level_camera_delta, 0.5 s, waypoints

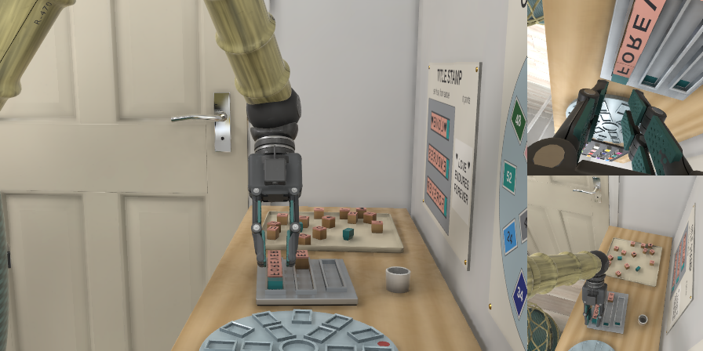R 17 274 842, 0 88 -48, 100 -1 -1, 30. Camera 1150, 0 18 98, 100 1 0

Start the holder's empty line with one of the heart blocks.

R563489692526540484500
